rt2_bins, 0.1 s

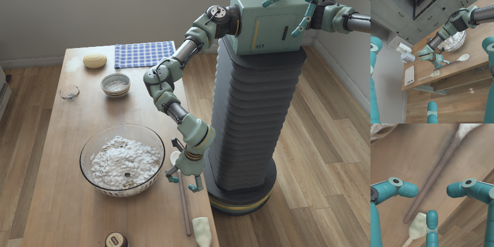R 564 -417 1006, -1 -17 -99, 0 99 -17, 44, tips 0 -30 133, 26 15 133, -26 15 133. L 325 -100 1482, 26 -87 -41, -96 -18 -22, 142, tips 0 82 147, 71 -41 147, -71 -41 147. Camera 1132 -502 1891, -68 10 -72, 14 99 0

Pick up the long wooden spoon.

0 129 128 119 128 128 128 176 128 128 128 128 128 128 128 128 128 128 128 128 128 128 128 0 128 128 128 128 128 128 128 128 128
